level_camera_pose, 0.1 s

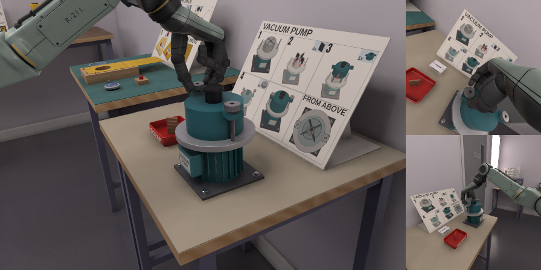R -19 209 697, 0 100 0, 88 0 47, 31, tips 13 29 148, 31 79 149, 8 79 149, -13 52 67. Base. Camera 405, -3 44 90, 100 6 0
R495552424500600500588500547031t500500500i500500500m500500500r500500500 B500500500

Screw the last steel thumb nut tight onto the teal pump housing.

R494552424500600500588500547032t505500501r500499501
